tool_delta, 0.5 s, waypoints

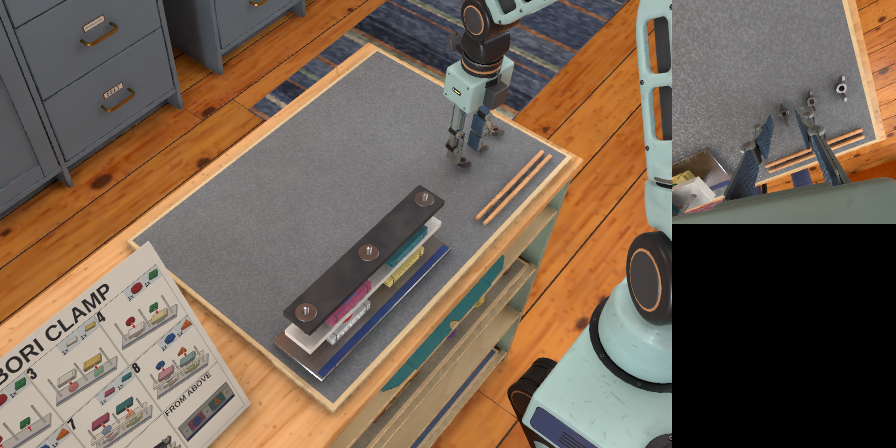R 231 1002 963, 0 100 0, 78 0 62, 39. Base. Camera 1064, 0 79 62, 100 0 0

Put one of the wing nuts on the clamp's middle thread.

R500500528500500500492 B500500500
